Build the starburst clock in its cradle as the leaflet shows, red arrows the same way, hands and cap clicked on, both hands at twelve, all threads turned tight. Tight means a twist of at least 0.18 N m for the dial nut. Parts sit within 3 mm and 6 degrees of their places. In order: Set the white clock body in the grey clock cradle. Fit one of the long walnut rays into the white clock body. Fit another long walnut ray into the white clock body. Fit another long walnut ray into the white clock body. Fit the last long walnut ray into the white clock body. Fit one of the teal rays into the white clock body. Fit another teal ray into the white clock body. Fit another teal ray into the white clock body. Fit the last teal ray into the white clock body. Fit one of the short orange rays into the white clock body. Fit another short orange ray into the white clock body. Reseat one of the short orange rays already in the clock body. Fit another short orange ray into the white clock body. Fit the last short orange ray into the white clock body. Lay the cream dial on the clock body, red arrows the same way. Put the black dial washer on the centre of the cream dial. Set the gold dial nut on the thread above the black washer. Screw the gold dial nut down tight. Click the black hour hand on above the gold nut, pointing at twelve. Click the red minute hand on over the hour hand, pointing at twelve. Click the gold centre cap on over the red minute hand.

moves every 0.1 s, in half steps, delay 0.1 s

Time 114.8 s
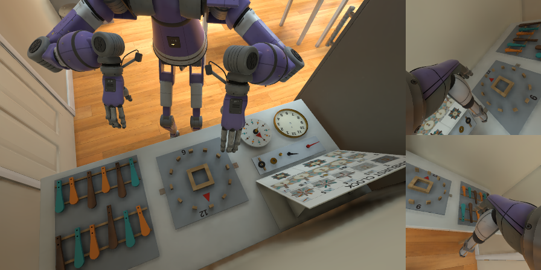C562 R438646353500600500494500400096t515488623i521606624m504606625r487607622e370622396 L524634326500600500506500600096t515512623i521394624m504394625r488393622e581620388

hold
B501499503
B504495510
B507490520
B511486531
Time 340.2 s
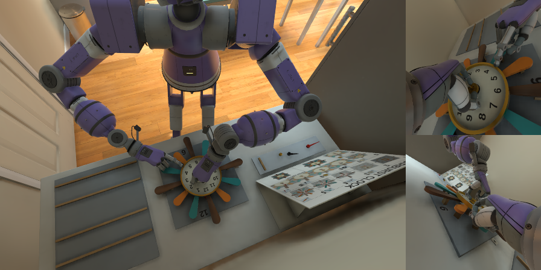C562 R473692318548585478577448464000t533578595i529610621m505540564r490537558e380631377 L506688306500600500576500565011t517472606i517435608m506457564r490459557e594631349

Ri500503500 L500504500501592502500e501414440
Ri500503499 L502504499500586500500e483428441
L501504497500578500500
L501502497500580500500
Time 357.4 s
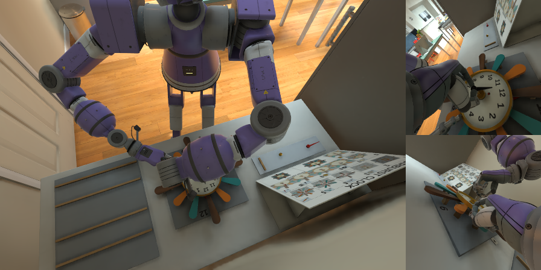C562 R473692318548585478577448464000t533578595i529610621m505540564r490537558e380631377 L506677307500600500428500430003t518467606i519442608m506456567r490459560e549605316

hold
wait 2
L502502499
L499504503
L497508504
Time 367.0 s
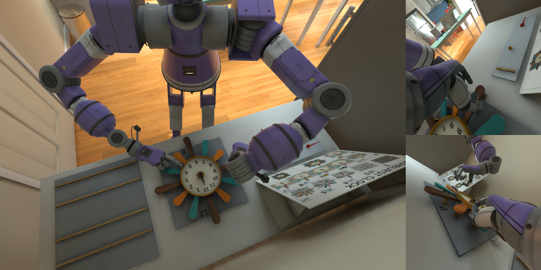C562 R473692318548585478577447465000t533578595i529609622m505540564r490537558e381631377 L551681321500600499480499402014t518474606i517432608m506457574r490460566e598604338

R506512499i500506498 L620514532503454501500
R508510498i499505498 L620512532500454500500
Ri499506497 L623514533500454500500
Ri499505497 L623512533500456500500
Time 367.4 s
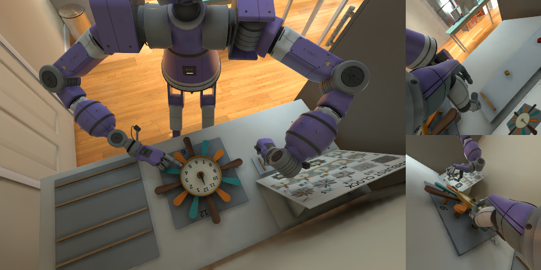C562 R473692318548585478577447465000t533578595i529609623m505540564r490537558e381631377 L577684329499600500515500401014t518474606i517432608m506457574r490460566e613601359

Ri500506497 L620512532502456499500
Ri500509496 L625514532502454499500
Ri500507496 L620514532500456500500
Ri500505497 L619512530499456498500
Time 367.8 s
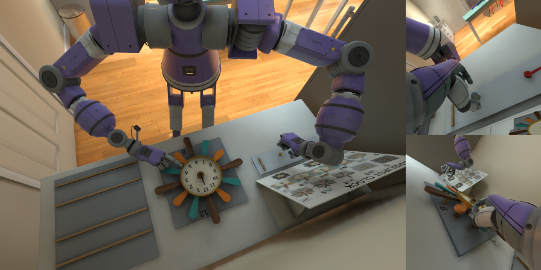C562 R473692318548585478577448465000t533578595i529610622m505540564r490537558e381631377 L603687336499600500547501412014t518474606i517432608m506457574r490460566e618600374

Ri500505497 L617512529499456498500
L593516524500464500500
L564520517502476499500
Ri500504498 L533518507501488497500
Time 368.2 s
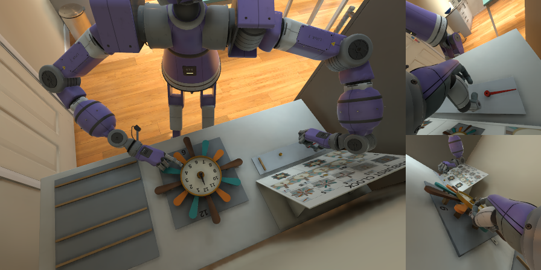C562 R473692318548585478577448464000t533578595i529610621m505540564r490537558e381631377 L625689343499600500571500430014t518474606i517432608m506457574r490460566e619600376

L514510501
hold
hold
hold
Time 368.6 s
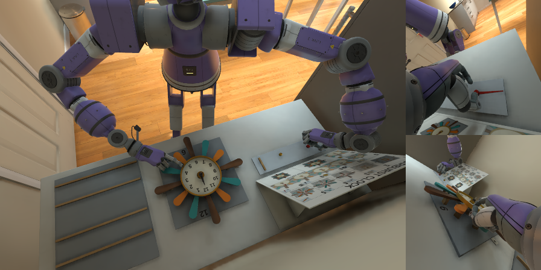C562 R473692318548585478577448464000t533578595i529610620m505540564r490537558e381631377 L628691343500600500573500432014t518474606i517432608m506457574r490460566e619601376

Ri500504499
R505510497i499503500
Ri500504499 L501504497
Ri500504499 L498516496501500502500e497502486
R507510496i500503499 L496528493
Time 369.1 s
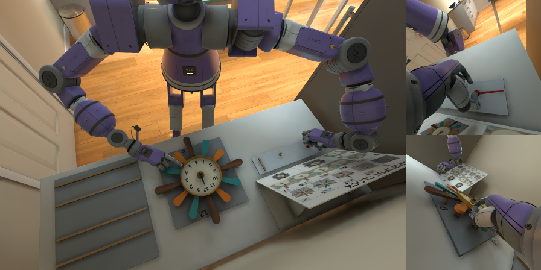C562 R473692318548585478577448464000t533578595i529610621m505540564r490537558e381631377 L628692343500600500573500432014t518474606i517432608m506457574r490460566e618601375

Ri500503500 L498526492
L501522497
L502514499
Ri499505498 L502506499
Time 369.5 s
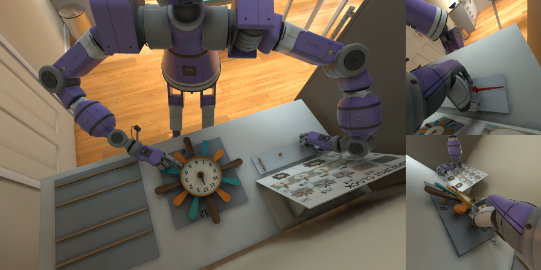C562 R473692318548585478577447465000t533578595i529609622m505540564r490537558e380631377 L627697342500600500573500432014t518474606i517432608m506457574r490460566e617603372

Ri499506498
hold
hold
R507510496
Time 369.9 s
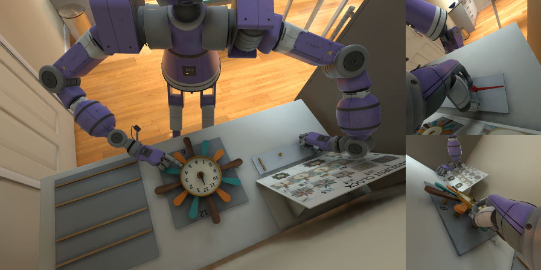C562 R473692318548585478577447465000t533578595i529610623m505540564r490537558e380631377 L627697343500600500573500432014t518474606i517432608m506457574r490460566e617603372

Lt500495500i501505500
Ri499505497
Ri499506497 Li500505500
Li500505500
Ri500507496 Lt500499500i500505500
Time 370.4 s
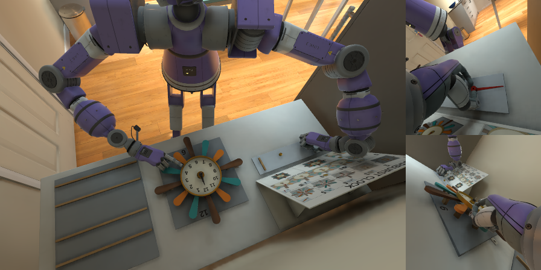C562 R473692318548585478577447465000t533578595i529610622m505540564r490537558e380631377 L627697343500600500573500432007t518469606i518437608m506457574r490460566e617603372

Lt500498500i501505500
Ri500506496 Lt500497500i501505500
Ri499505498 Lt500500499i500501500
Ri499506498 Lt500499498i500502498m500500499r500500499
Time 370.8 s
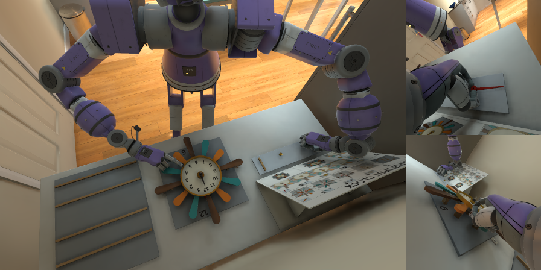C562 R473692318548585478578448465000t533578595i529611620m505540564r490537558e380631377 L627697343500600500573500432003t517467607i519442608m507457574r490460566e617603372

Ri500507497 Lt500498498i500502498m500500497r500500497
Ri500506498 Lt501497499i501503498
Ri500505498 Lm500500497r500500497
Ri500506498 Lm500500497r500500497
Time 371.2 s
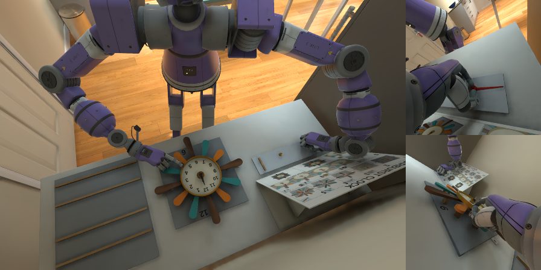C562 R473692318548585478578448465000t533578595i529611620m505540564r490537558e380631377 L627697342500600500573500432003t518467606i519442607m507456572r490460563e617603372

Ri499505498 Lm500500497
R507510496 Lt499498499m500500497r500499498
L502486499
L502462499
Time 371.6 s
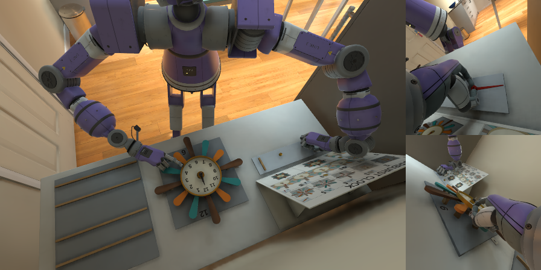C562 R473692318548585478577448465000t533578595i529611620m505540564r490537558e380631377 L627696343500600500573500432003t518466606i519442608m507456568r490459560e618603373

L487440493500506500500
L461428487500514500500
Ri500506499 L431442479501526502500
L407474472501536502500
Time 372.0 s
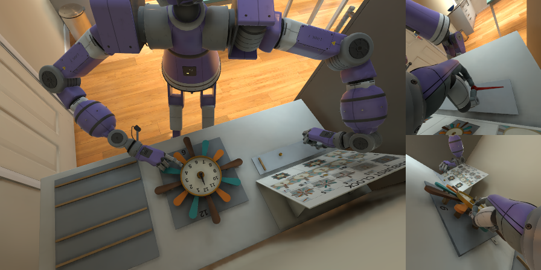C562 R473692318548585478577448465000t533578595i529610620m505540564r490537558e381631377 L621683341500600500568500427002t518466606i519442608m507456567r490459560e620597379

Ri500504499 L392492466501544502500
Ri499504499 L392496466500544500500
Ri499505498 L389498465500542500500e481504437
Ri499504498 L388498466501542502500
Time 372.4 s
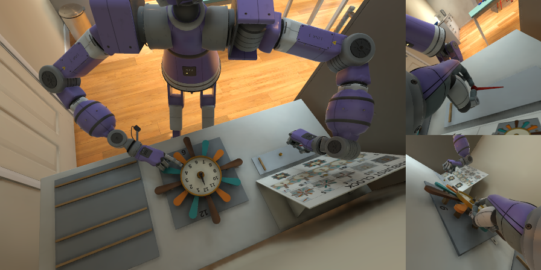C562 R473692318548585478577447465000t533578595i529610622m505540564r490537558e380631377 L598680334500600500541500409002t518466606i519442608m507456567r490459560e617599370

Ri499503498 L388496466501544502500
Ri499505498 L390498467501544502500
L391496469501542502500e450510413
L389496468501542502500e439508410
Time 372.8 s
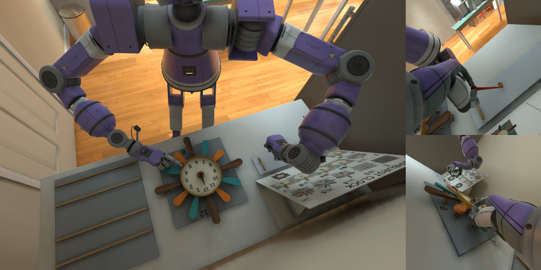C562 R473692318548585478577447465000t533578595i529610621m505540564r490537558e381631377 L573679327500600500509500400002t518466606i519442608m507456567r490459560e608601351

L390496467498542501500e428510412
R507510496 L392498466498542501500e419512415
L390496467501544502500e407512419
L390494467501544502500e398510426
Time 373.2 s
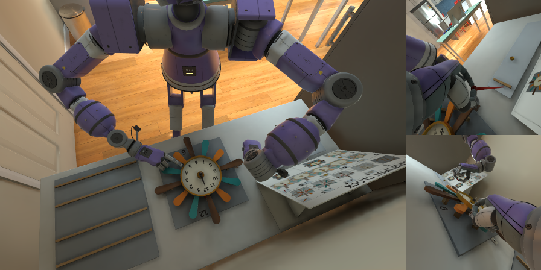C562 R473692318548585478577447465000t533578595i529610622m505540564r490537558e380631377 L548678319500600500477500403002t518466606i519442608m507456567r490459560e590603332

L390494467500542500500e394508435
L390496467500542500500e387506444
Ri499506497 L393496468498542501500e385504456
L395496467498540501500e384502468
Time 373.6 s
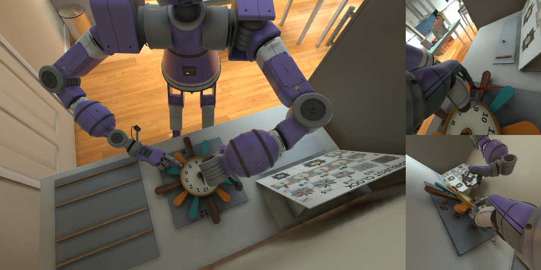C562 R473692318548585478577447465000t533578595i529610622m505540564r490537558e381631377 L523677312500600500446501416002t518466606i519442608m507456567r490459560e565605319

Ri499505497 L416502476501532502500t501499499m500499499r500499499e404504480
Ri499505498 L441506484501524502500
Ri499504499 L468506488498514501500
hold
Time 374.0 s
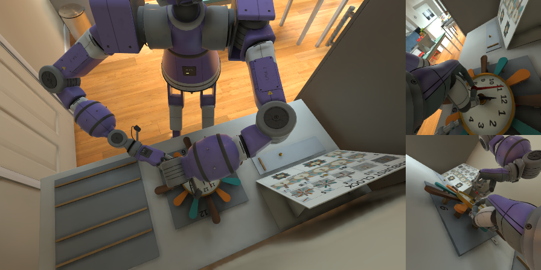C562 R473692318548585478577448465000t533578595i529610621m505540564r490537558e380631377 L506677308500600501429501430003t518467606i519442608m507455567r490458559e549606316

Ri499504499
hold
R505510497
hold
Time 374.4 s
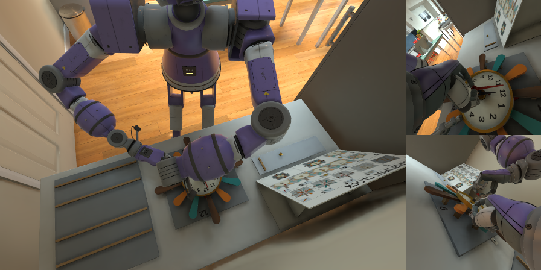C562 R473692318548585478577448465000t533578595i529610621m505540564r490537558e380631377 L506677307500600500428500430003t519467606i519442608m507455567r490458559e549606316

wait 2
L500502500500502500500
L496506502500506500500
L496510502
L500512500
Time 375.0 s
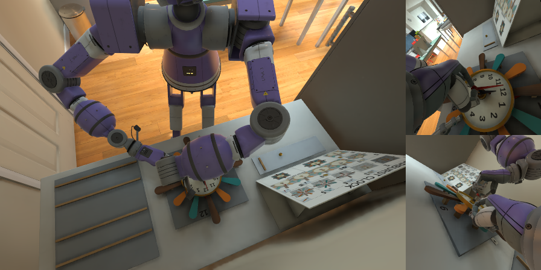C562 R473692318548585478577448465000t533578595i529610621m505540564r490537558e380631377 L505678308500600500427500432003t519467606i519442608m507455567r490458559e548606316

L502512499
L502510499
L501510497
L501512497
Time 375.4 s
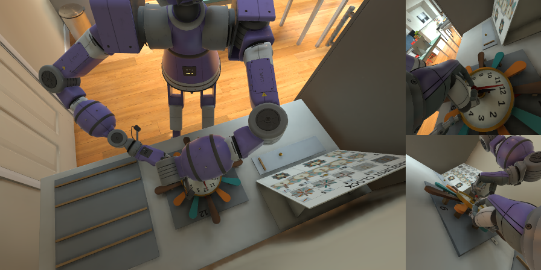C562 R473692318548585478577448465000t533578595i529610621m505540564r490537558e380631377 L505680308500600500427500432003t519467606i519442608m507455567r490458559e548608316

L502512499
L502510499
L502508499
hold
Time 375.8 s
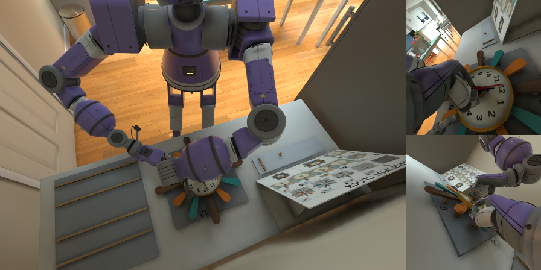C562 R473692318548585478577448465000t533578595i529610621m505540564r490537558e380631377 L505682308500600500427500432003t519466606i519442608m507455567r490458559e547609316

hold
Lt499497499i500506497
Lt500489495i502513493r500500501
Ri500503499 Lt501480489i504520487r499500500
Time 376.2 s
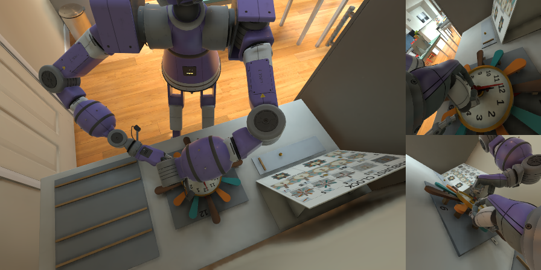C562 R473692318548585478577448465000t533578595i529610621m505540564r490537558e380631377 L505682308500600500427500432003t518466606i518442608m507455566r490458559e547609316

Lt502477485i505523483m500500498r500500499
Lt503476485i505524482r500499497
Lm500500497
Lt503475484
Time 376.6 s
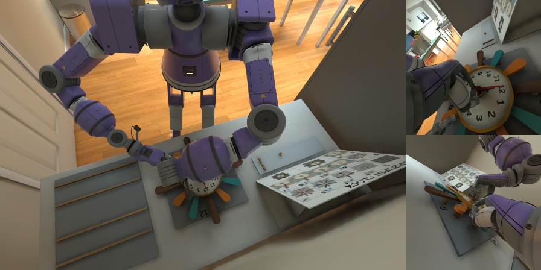C562 R473692318548585478577448465000t533578595i529610621m505540564r490537558e380631377 L505682308500600500427500432002t518466606i519442608m507455564r490457557e548609316

hold
hold
L501508497
L501512497
L501516497
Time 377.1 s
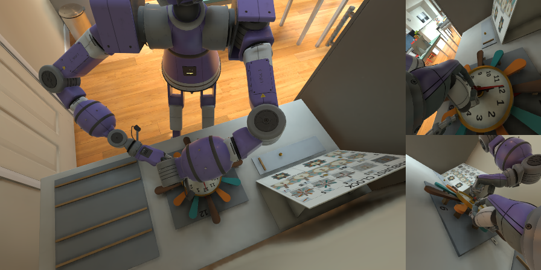C562 R473692318548585478577448464000t533578595i529610621m505540564r490537558e380631377 L505682308500600500427500432002t518466606i519442608m507455563r490457556e547609316

R507510496 L500520496
hold
hold
hold
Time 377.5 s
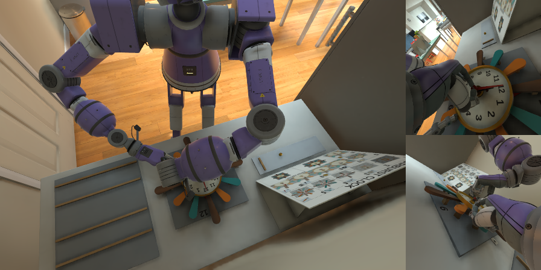C562 R473692318548585478577448464000t533578595i528610622m505540564r490537558e381631377 L505683308500600500427500432002t518466606i519442608m507455563r490457556e547609316

hold
hold
L501506497
L502496499
Ri500504498 L502496499
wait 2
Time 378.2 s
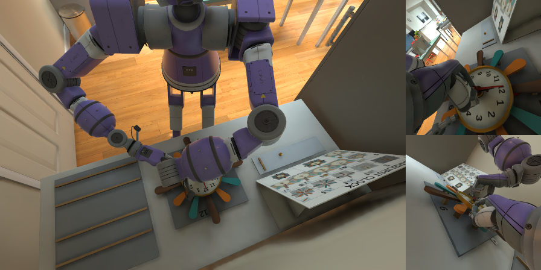C562 R473692318548585478577448465000t533578595i529610621m505540564r490537558e380631377 L505682308500600500427500432002t518466607i518442609m507455563r490457556e548609316

Lt503475482r500500499
Ri500503499
hold
hold
L502500499
Ri499503500
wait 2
Ri499504498
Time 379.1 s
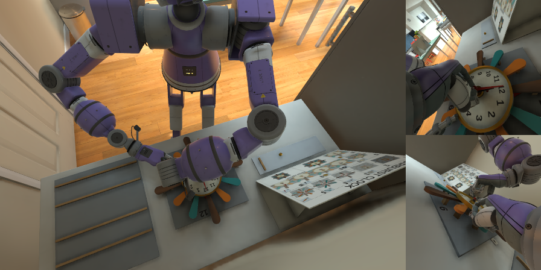C562 R473692318548585478577447465000t533578595i529609622m505540564r490537558e380631377 L505682308500600500427500432002t518466607i518442609m507455563r490457555e548609316

Ri499505498
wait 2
Lt502481488i504518487
Ri500505498 L502498499t501494497i501506497
Lt500501500i500499500
Ri500505497 Lt500502500
L501498497t500502500i500498500
L501500497t500503500i500497500
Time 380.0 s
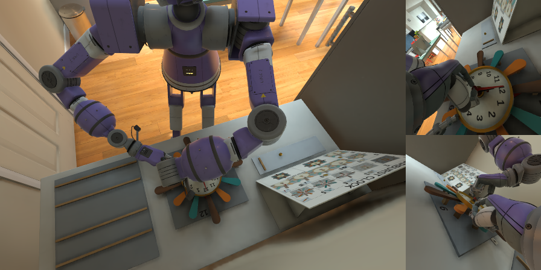C562 R473692318548585478577448465000t533578595i529610621m505540564r490537558e380631377 L505682308500600500427500432004t518467607i518441609m507455563r490457555e548609316

Ri499504499 Lt500506501i499493499m500501502r500501502
Ri500505498 Lt500507501i499492499m500501506r500501505
Ri500505499 Lt499504499r500501506
Ri499503499 Lm500500506r500501505
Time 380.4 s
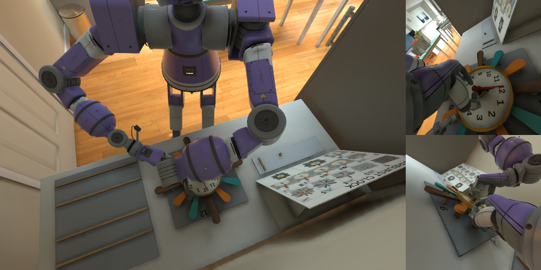C562 R473692318548585478577448464000t533578595i529610621m505540564r490537558e380631377 L505682308500600500427500432014t518474608i517433608m507457568r490458560e548609316

Ri499504499 Lm500500505r500501505
Lm500500505r500501504
L502500499i500501499r500501503
Ri500504499
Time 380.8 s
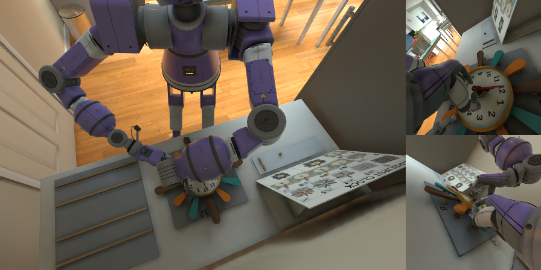C562 R473692318548585478577448465000t533578595i529610621m505540564r490537558e380631377 L505682308500600500427500432014t517474606i517432608m507457574r490460565e548609316

L504496498r500500501
L512478500500498500500
L528464505500492500500e536474499
L562474514501476502500e570462503
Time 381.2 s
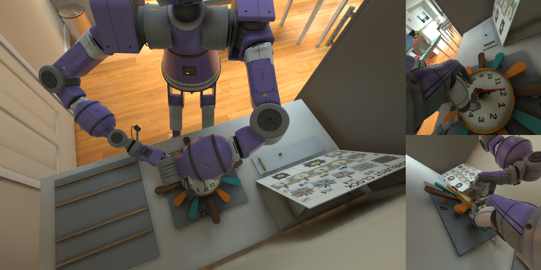C562 R473692318548585478577447465000t533578595i529610622m505540564r490537558e380631377 L508677308500600500428500430014t517474606i517433607m507457574r490460566e551606316

L595490523501464502500e602470515
L613502527500458500500e617486529
L614510529502458499500e616496541
L609520529503458501500e607502549
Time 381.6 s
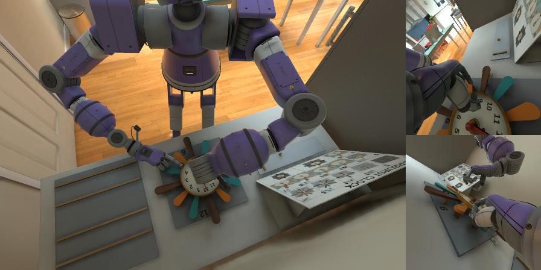C562 R473692318548585478577447465000t533578595i529609622m505540564r490537558e381631377 L529677314500600499451499413014t517474606i517433607m507457574r490460566e575602322

L614528529503458501500e605504558
L610528526502460499500e593504565
Ri499505498 L609528527502460499500e586508574
L611526528500458500500
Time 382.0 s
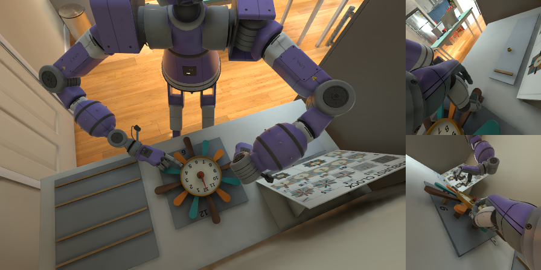C562 R473692318548585478577447465000t533578595i529609622m505540564r490537558e381631377 L553682321499600500481500402014t517474606i517433607m507457574r490460566e596603337

L614524529500458500500
L610518526500458500500
L609516527500458500500
L609516527500460500500
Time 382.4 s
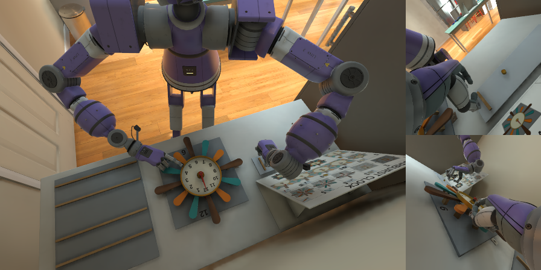C562 R473692318548585478577447465000t533578595i529610622m505540564r490537558e381631377 L577687328499600500514500401014t517474606i517433607m507457574r490460566e611602355

L598516524502464499500
L573520517502474499500
L543520508500484500500
L520514503
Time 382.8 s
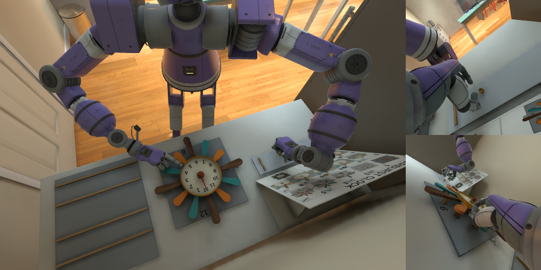C562 R473692318548585478577447465000t533578595i529610622m505540564r490537558e381631377 L593690332499600500534500406014t517474606i517433607m507457574r490460566e615602364

hold
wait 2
Ri500505498
hold
hold
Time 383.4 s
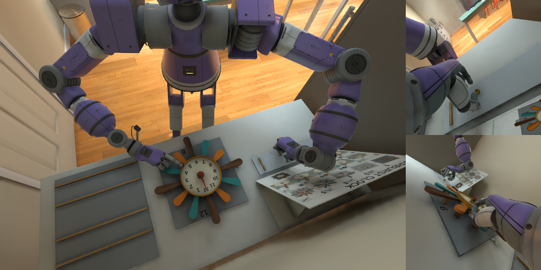C562 R473692318548585478577448465000t533578595i529610621m505540564r490537558e381631377 L594691332500600500534500406014t517474606i517433607m507457574r490460566e615602365

L499516498
L497528499e494504485
L497530499
L499524498
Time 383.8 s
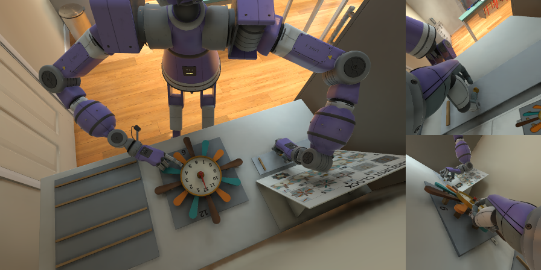C562 R473692318548585478577447465000t533578595i529610621m505540564r490537558e380631377 L593695332500600500534500406014t517474606i517433607m507457574r490460566e614603362

Ri500505498
L502506499
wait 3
Lt500495500i500504500
hold
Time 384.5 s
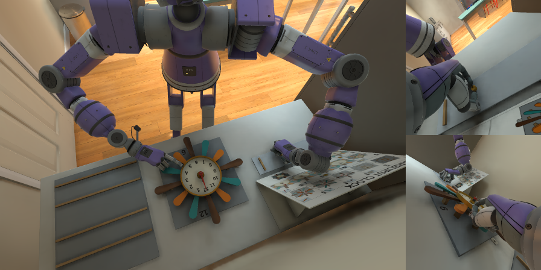C562 R473692318548585478577448465000t533578595i529610621m505540564r490537558e380631377 L593697332500600500534500406014t517474606i517433607m507457574r490460566e613604362

Li501504500
Li501505500
Lt500499500
Lt500498500i500504500
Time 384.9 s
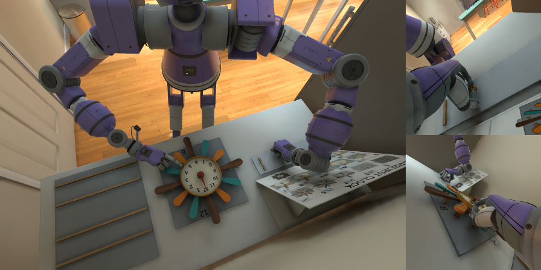C562 R473692318548585478577448465000t533578595i529610621m505540564r490537558e380631377 L593697332500600500534500406006t517469606i518439607m507457574r490460566e614604362

Lt500497500i500505500
Lt500497500
Lt501501500i500501500
Lt501499498i500502498m500500498r500500498
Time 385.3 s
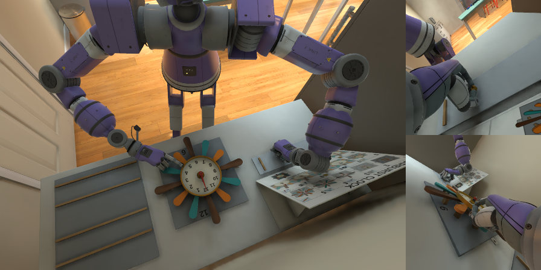C562 R473692318548585478577448465000t533578595i529610621m505540564r490537558e380631377 L593697332500600500534500406002t517467607i518442608m507457574r490460566e614604362

Lt501498498m500500497r500500497
Lt500496499i500503499m500500497
Lm500500497r500500497
Lm500500497r500500497
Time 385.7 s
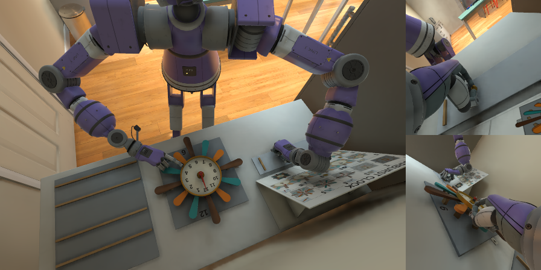C562 R473692318548585478577448465000t533578595i529610621m505540564r490537558e380631377 L593697332500600500534500406002t518466606i518443608m507456571r490460563e613604362

Lt500497499m500500497
Ri499504498 L502488499m500500497r500499498
L502462499
L487438493
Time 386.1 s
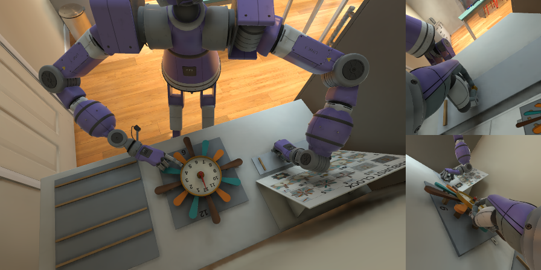C562 R473692318548585478577448465000t533578595i529610621m505540564r490537558e380631377 L593695333500600500534500406002t517466606i518443608m507456567r490459560e614603363

L464426488
Ri499503499 L436442478
Ri500504499 L406470470
L389490465e467502432
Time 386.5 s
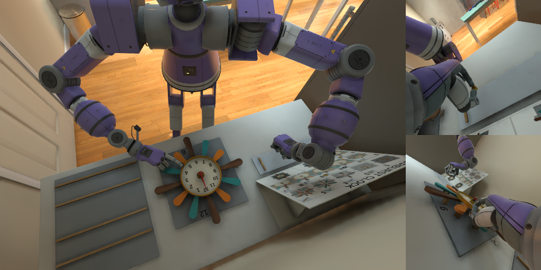C562 R473692318548585478577448465000t533578595i528610621m505540564r490537558e380631377 L582681329500600500534500406002t517466606i518443608m507456567r490459560e614600360

L385496465
L385494465500500500500
L383496466
L384496464
